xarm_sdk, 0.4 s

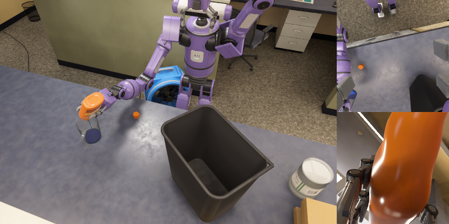R 789 -360 294, 94 -9 32, 26 81 -53, 59. L 336 40 557, 0 0 -100, 0 100 0, 128. Camera 1402 260 1124, -64 -22 -73, -32 95 0
right.set_servo_cartesian([789.2, -360.3, 294.1, -59.0, 51.7, -70.3])
right.set_gripper_position(393)
left.set_servo_cartesian([335.7, 40.3, 556.9, -180.0, 0.0, 180.0])
left.set_gripper_position(850)

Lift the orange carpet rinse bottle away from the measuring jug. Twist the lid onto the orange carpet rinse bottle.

right.set_servo_cartesian([789.1, -360.2, 294.4, -59.0, 51.7, -70.3])
right.set_gripper_position(333)
left.set_servo_cartesian([335.6, 40.2, 556.9, -180.0, 0.0, 180.0])
